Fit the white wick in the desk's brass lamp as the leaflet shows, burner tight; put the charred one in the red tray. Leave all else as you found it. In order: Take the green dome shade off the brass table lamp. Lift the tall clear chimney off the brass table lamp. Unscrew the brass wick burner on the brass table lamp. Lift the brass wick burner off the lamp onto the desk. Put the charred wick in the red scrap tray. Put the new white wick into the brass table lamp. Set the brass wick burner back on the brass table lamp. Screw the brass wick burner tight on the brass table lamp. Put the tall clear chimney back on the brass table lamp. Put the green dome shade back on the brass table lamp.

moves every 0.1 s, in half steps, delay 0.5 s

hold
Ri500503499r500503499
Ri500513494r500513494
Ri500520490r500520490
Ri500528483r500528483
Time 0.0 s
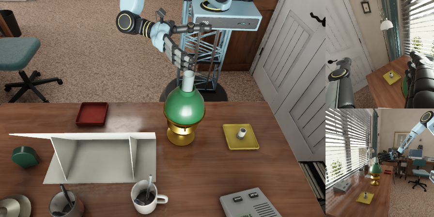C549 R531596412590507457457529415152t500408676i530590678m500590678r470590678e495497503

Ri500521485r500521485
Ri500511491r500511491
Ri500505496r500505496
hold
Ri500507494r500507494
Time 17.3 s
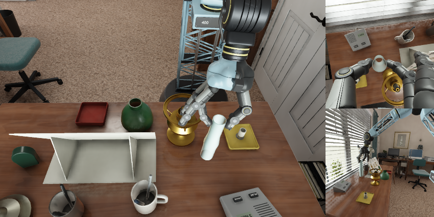C549 R541617337493593463402499517031t500471676i530600675m500525678r470599675e556493460

R498538501
R499528503
R498516501
hold
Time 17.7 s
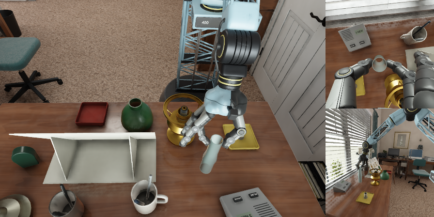C549 R542635335494593463401500515031t500471676i530600675m500525678r470599675e554501452

hold
hold
R501504502t500506498m500491497
Rt500501500m500499500
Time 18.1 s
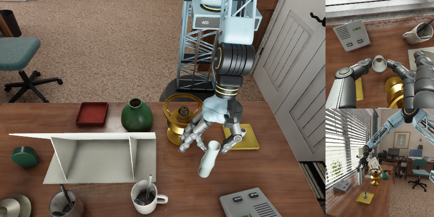C549 R541640335494592462401500515031t500471676i530600675m500525678r470599675e554504450

R500502500t500499500m500501500
R500500500
R500498500t500499500
R500492500t500498500m500501500
R500478500t500494500i500502499m500505500r500502499
R499460503t500490500i500513492m500510500r500513492
R496444512502506496500t500489500i500518488m500511500r500519488
R489440524506516494500t500493500i500517488r500519487
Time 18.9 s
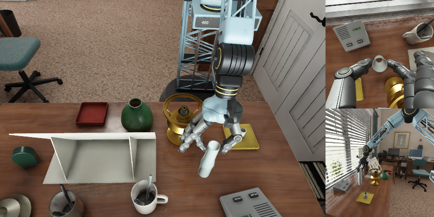C549 R541640335494592462401500515035t500469676i530600675m500527678r470599675e554504450

R479452539510526489500i500512491r500512491
R476472553511532488500i500508493r500507494
R475488558513534487500i500505496r500504496
R475494555513536487500i500502498r500503497e497486518
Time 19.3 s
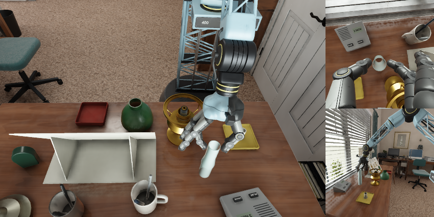C549 R541635336494592462401500515048t500463676i530607671m500534678r470606671e555500453

R475498551514536489500i500505496r500503497e496490512
R475502551514536489500r500505496
R477504550515536491500i500502498
R478504549515538490500r500503497
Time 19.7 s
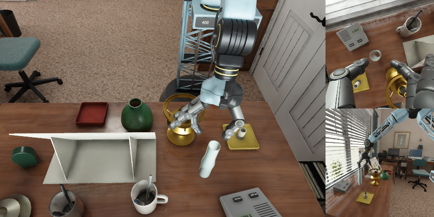C549 R537627344494595469406505534058t500458676i530622660m500540678r470622660e556494459

R477506547514538492500
R477508550514536492500
R476510553515536493500
R476512553515536493500
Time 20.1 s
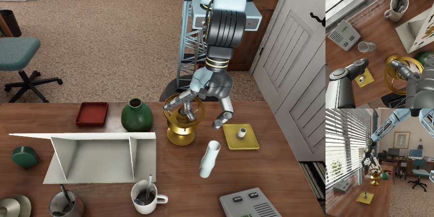C549 R533627355495598479418508557058t500458676i530625657m500540678r470623658e555492461

R476514553513532494500
R477512550511526495500
R480510543508520497500
R487510532506514499500
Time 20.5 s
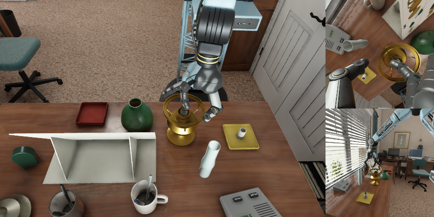C549 R528628365497599489436506577058t500458676i530624657m500540678r470625657e556492462

R493506519
hold
hold
R500500500
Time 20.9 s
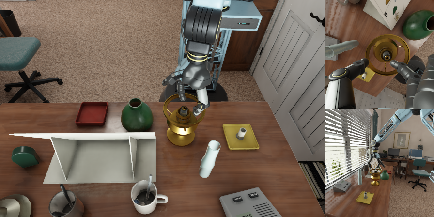C549 R523630375499600498454502589058t500458676i530624657m500540678r470625657e556491463

hold
R500508500
R498520501
R498534501
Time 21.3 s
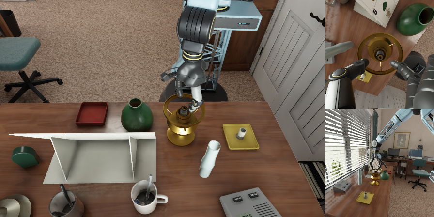C549 R522631379500600500458500591058t500458676i530624657m500540678r470625657e556491463

R497544499e486520481
R498550501
R498550501
R500544500
R500534500
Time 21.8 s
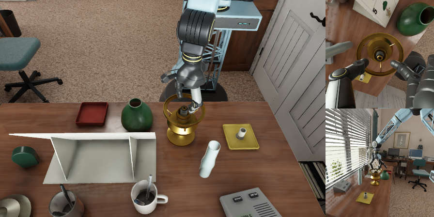C549 R522635379500600500458500591058t500458676i530624657m500540678r470625657e555493461

R500522500
R500510500
hold
hold
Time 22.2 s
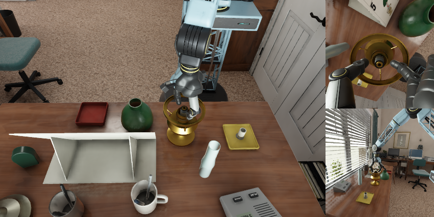C549 R521645379500600500458500591058t500458676i530624657m500540678r470625657e553497457

Rt500502500m500498500
Rt500505500m500495500
Rt500509500m500491500
Rt500505500m500495500
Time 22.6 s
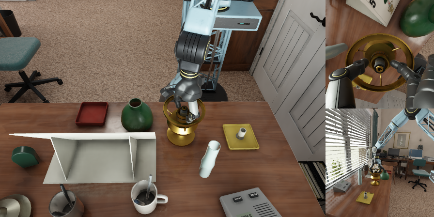C549 R521648379500600500458500591058t500458676i530624657m500540678r470625657e553498455

Rt500505500m500499500
Rt500508498i500498502m500486496r500497503
Rt500517495i500493506m500472491r500493506
Rt500524492m500462485r500493506
R501500502500496500500i500492506r500492506
R501500502500474500500t500525492i500492506m500463486r500492506
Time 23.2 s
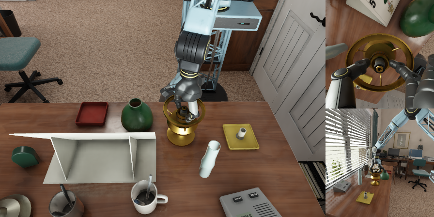C549 R521647379500600500458500591049t500463676i530624657m500535679r470625657e553498455

R500500500500446500500i500492506r500492506
R500500500500416500500i500492505r500492505
R501500502500398500500i500492505r500492505e449498517
R499500503500390500500i500492505r500492505
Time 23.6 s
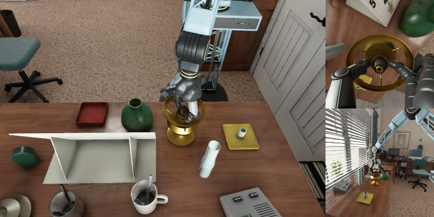C549 R521648379500600500457500590045t500465676i530617663m500533677r470618663e553498455

R499500503502390499500i500492505r500492505
R499500503502390499500
R498500504500392500500e445506518
R498500504500392500500
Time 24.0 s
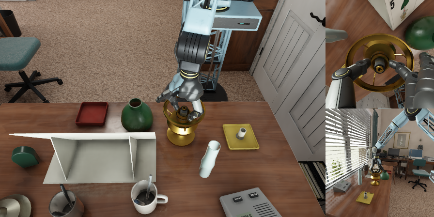C549 R522648378499600500419500558045t500465676i530607670m500533677r470607670e546498457

R497500502500392500500
R497500502501390502500
R495500503501392502500e445514518
R494500501501394502500
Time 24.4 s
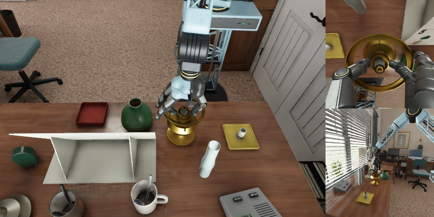C549 R522647378500600500401500485045t500465676i530600675m500533678r470600674e536499460

R494500501500396500500
R494502501500396500500
R494502501500396500500
R493502500501396502500e446524515
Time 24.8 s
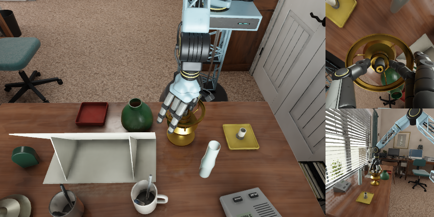C549 R522647379499600500439500421045t500465676i530599675m500533678r470600675e526501463

R493502500501396502500
R493502500500398500500
R494502499500398500500
R493502497501398502500e452532513
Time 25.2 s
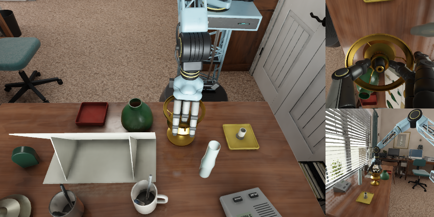C549 R522647379500600500508500400045t500465676i530599675m500533678r470600675e517504467

R493502497501398502500
R493502497500406500500
R496504498500416500500
R496502498499438503500e473522505
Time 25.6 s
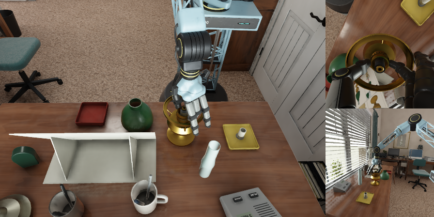C549 R522647379500600500572500431045t500465676i530599675m500533678r470600675e507509470

R496502498499468503500
hold
hold
Rt500519494m500470490
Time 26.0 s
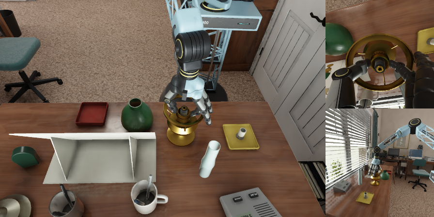C549 R522647379501600500600499490045t500465676i530599675m500533678r470600675e498515472

R498500497t500507498m500488497
Rt500499500m500500501
R498500497500506500500m500500501
R498498497500528500500t500499500m500499500
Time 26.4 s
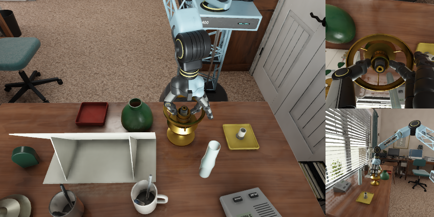C549 R522647379500600500600500505045t500465676i530599675m500534678r470600675e496516473

R499498498500556500500t500499500m500499499
R500494500501580502500t500497500m500500499
R500494500500594500500t500495500i500507496m500503499r500507496
R500494500500600500500t500495500i500514491m500504499r500514491e543470490
R500494500500602500500i500514491m500503500r500515490
R500494500500602500500i500513490r500514490
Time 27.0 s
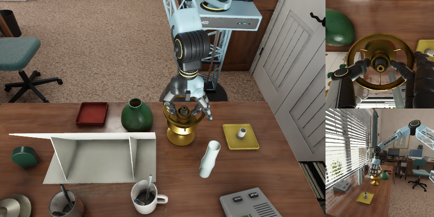C549 R521647379500600500599500487050t500464676i530599675m500537679r470600675e498514472

R502494499500602500500i500513490r500512490
R501498502499604498500i500510492r500509493e545478489
R500498500499604498500r500506495
R499500503500602500500i500502498m500499500
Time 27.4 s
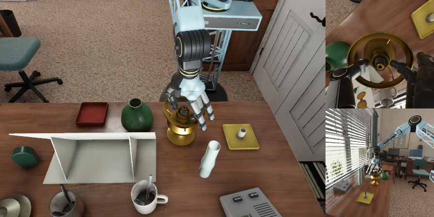C549 R521646379500600500568500427058t500459676i530611668m500540677r470611668e507508470

R502498499500602500500e545482486
R502500499500602500500i500501499r500502498
R498500501500604500500
R500500500500604500500
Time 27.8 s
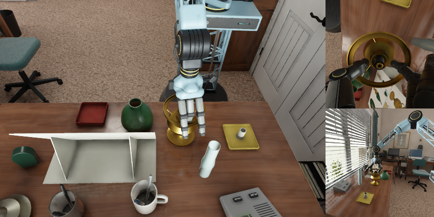C549 R521645379500600500502500400059t500458676i530623658m500541678r470624657e517503468

R503500501500604500500e545488486
R500500500500606500500
R500502500498608501500
R502502499498608501500
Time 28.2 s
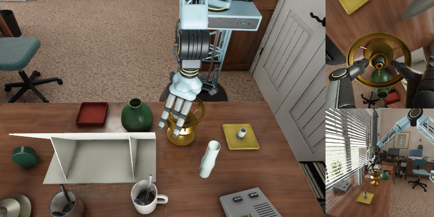C549 R521645379500600500435500424058t500458676i530624657m500540678r470622659e527500464

R501504502498608501500e544498484
R498506501500608500500
R500508500500608500500
R502506499500602500500
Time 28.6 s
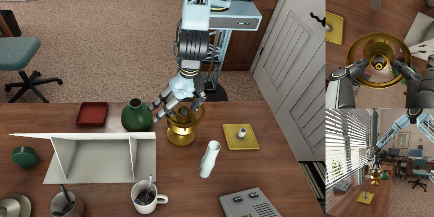C549 R521645379500600500401500489058t500458676i530624657m500540678r470622659e536498461

R500506500498588501500
R498502501498564501500
R500502500500534500500
Rm500501500
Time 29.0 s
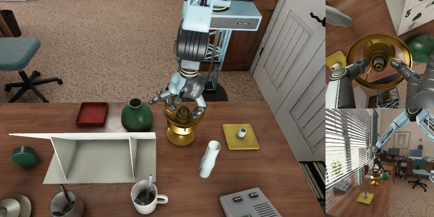C549 R521647379500600500421500561057t500458676i530624657m500539678r470623659e546498458

hold
hold
Rt500501500m500499500r500502498
Rt500504500m500496500
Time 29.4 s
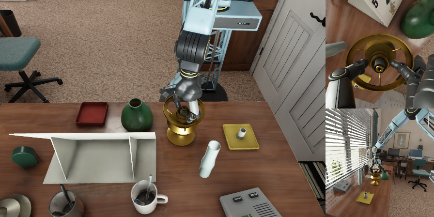C549 R521647379500600500458500591057t500458676i530624657m500539678r470623659e552498455

Rt500508500m500492500
Rt500506500m500495500
Rt500505499i500499501m500493499r500502498
Ri500496504m500493498r500500499
Rt500506499i500494505m500490498r500499500
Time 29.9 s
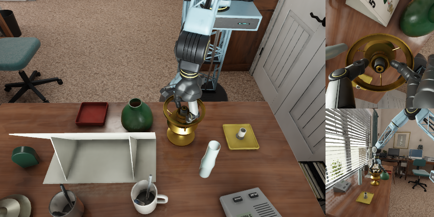C549 R521647379500600500458500591057t500459676i530624657m500539678r470622659e552498455

R500500500500478500500t500507499m500489498r500499500
R500500500500450500500m500489498r500501499
R500500500500422500500t500508498i500495503m500487497r500502498e457498515
R500500500500404500500t500509498i500494504m500486497r500503498
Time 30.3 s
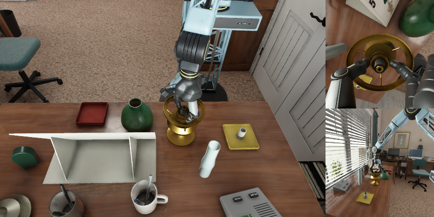C549 R521647379500600500458500591048t500463676i530623658m500535678r470620661e552498455

R500500500500394500500t500510498i500494504m500485497r500503498
R501500502500390500500t500511497i500496503m500484496r500503498
R499500503500390500500
R498500501502392499500t500513497i500497502m500482495r500499500e443506519
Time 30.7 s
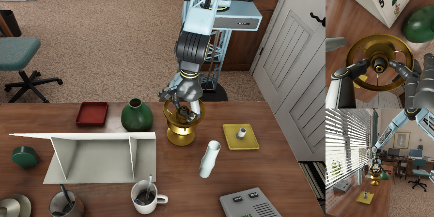C549 R521647379500600500433499574046t500464676i530617663m500534678r470614666e548498457

R498500501502392499500i500497502m500481495
R497502502502392499500t500514496i500497502m500480494r500499500
R497502502500392500500t500515496i500497502m500479494
R497502502500392500500t500516496i500497502m500478493r500504497e445514518
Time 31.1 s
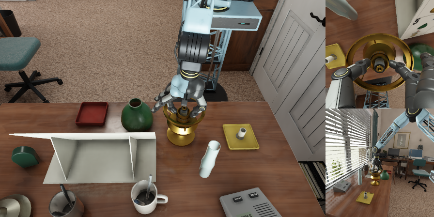C549 R522647379499600500400499507046t500464676i530611667m500533678r470616664e539498460

R497502502500394500500
R497502502502396499500t500518495i500497502m500476492r500504497
R497502502503398501500i500497502m500475492r500503498
R496502500503398501500t500519495i500497502m500473492e446522515
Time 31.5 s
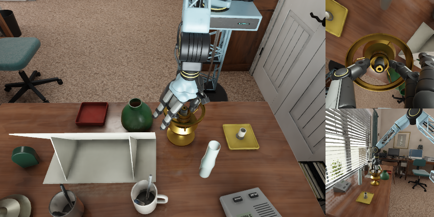C549 R522647378499600500423499436045t500464676i530608669m500532678r470609669e529500463

R494502501500398500500
R494502501500398500500t500521494i500497501m500471490r500500499
R494502501501398502500
R494504499503396501500t500521494i500497501m500469489r500498501e448532511
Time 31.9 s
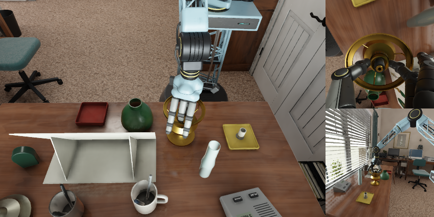C549 R522647379500600500487500401045t500464675i530605672m500532677r470610669e519503466

R494502499503398501500t500522493i500497501m500468488r500492505
R494504499501400502500t500523493i500497502m500467488e451536512
R494504499501406502500i500497502m500465487r500492504
R494504499501416502500
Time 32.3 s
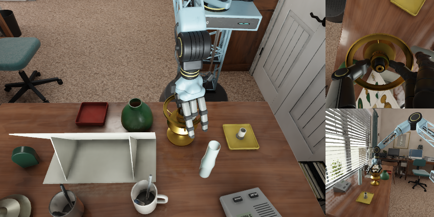C549 R522647379500600499556499417045t500465675i530601673m500533678r470610668e509507469

R496504498501432502500t500524493i500497501r500495502
R496504498501462502500m500464487r500494503
hold
hold
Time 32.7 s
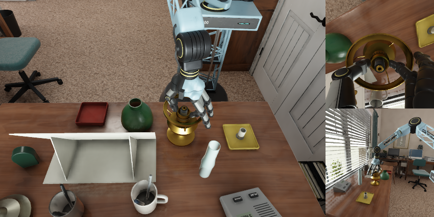C549 R522647379500600499596499473044t500465675i530598675m500533678r470603673e499514472

R497502499499502503500t500520493m500467488
Rt500509497m500485496r500500499
Rt500499500m500500501r500501500
R498500497501506502500m500500501
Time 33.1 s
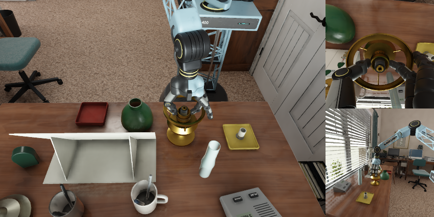C549 R522647379501600500600499505044t500466675i530595676m500533678r470596676e495517473

R499498498501528502500t500499500m500500501
R499498498501556502500t500499500m500499499e524482492
R500496500501580502500t500498500m500500499
R500496500500594500500t500494500i500505498m500504499r500505497
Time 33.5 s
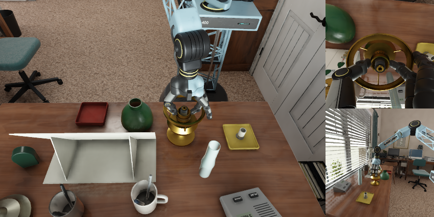C549 R522647379501600500600499505046t500465675i530595676m500535678r470596676e495516473

R500494500500600500500t500494500i500514493m500504499r500515491e546466490
R501494502500602500500i500517490m500503500r500517490
R500494500500604500500i500516490m500501500r500516489
R502496499500604500500i500515489r500514490e545474489
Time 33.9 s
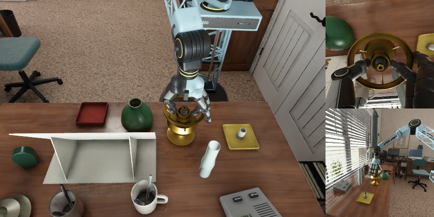C549 R521646379500600500596500472050t500464676i530595676m500537678r470597676e499513472

R503496501500602500500i500511491r500510492
R501498502499602498500i500508494
R500500500499602498500i500505496r500503497
R500500500500604500500e545482486
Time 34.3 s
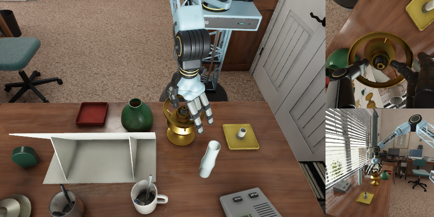C549 R521645379500600500554500416059t500458676i530612667m500541678r470614666e509507469

R500500500500604500500
R503500501500602500500i500502498
R501500502500602500500
R500498500500604500500e546488488
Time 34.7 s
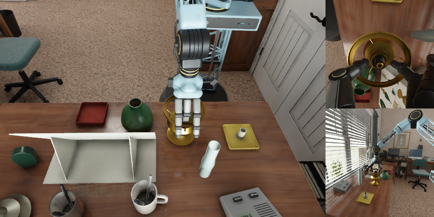C549 R521645379500600500484500401059t500458676i530625657m500541678r470623658e519502467

R500500500500608500500
R502502499498608501500
R502504499498608501500
R500504500500608500500e544498484
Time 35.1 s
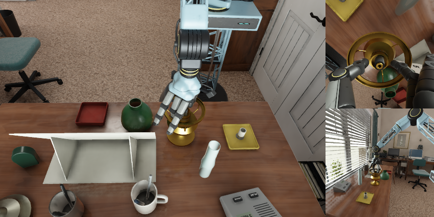C549 R521645379500600500422500437059t500458676i530622659m500541678r470624657e528499464

R498506501500608500500
R500506500500608500500
R503506501500602500500
R500506500500588500500
